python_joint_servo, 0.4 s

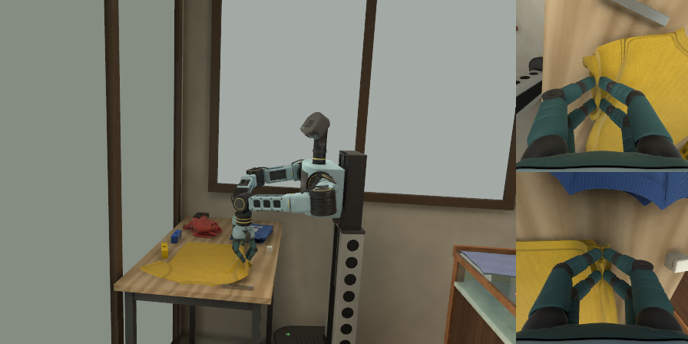R joints 82 0 -93 81 84 -86 -90, 405 90 837, -4 0 -100, -99 14 4, 0, tips 19 -7 131, 19 8 132, -19 8 132, -19 -7 132. L joints 115 84 -122 115 -90 83 42, 397 380 873, -2 0 -100, 98 20 -2, 0, tips 19 1 131, 19 -16 131, -19 -15 130, -19 1 130. Torso joints 639. Base. Camera 408 1853 1450, -4 -99 -16, -100 3 4
right.servo_j([1.426, -0.002, -1.630, 1.419, 1.470, -1.494, -1.575])
right.gripper.move(0.000)
right.move_thumb(0.019, -0.007, 0.131)
right.move_index(0.019, 0.008, 0.132)
right.move_middle(-0.019, 0.008, 0.132)
right.move_ring(-0.019, -0.007, 0.132)
left.servo_j([2.013, 1.464, -2.138, 2.004, -1.574, 1.453, 0.726])
left.gripper.move(0.000)
left.move_thumb(0.019, 0.001, 0.131)
left.move_index(0.019, -0.016, 0.131)
left.move_middle(-0.019, -0.015, 0.130)
left.move_ring(-0.019, 0.001, 0.130)
torso.move(0.639)
base.move(0.000, 0.000, 0.000)

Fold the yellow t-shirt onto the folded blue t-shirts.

right.servo_j([1.424, -0.016, -1.587, 1.292, 1.540, -1.535, -1.695])
right.move_thumb(0.019, 0.018, 0.115)
right.move_index(0.019, -0.030, 0.104)
right.move_middle(-0.019, -0.032, 0.102)
right.move_ring(-0.019, 0.030, 0.103)
left.servo_j([1.991, 1.275, -2.095, 1.808, -1.461, 1.477, 0.473])
left.move_thumb(0.019, -0.023, 0.114)
left.move_index(0.019, 0.021, 0.108)
left.move_middle(-0.019, 0.021, 0.107)
left.move_ring(-0.019, -0.031, 0.103)
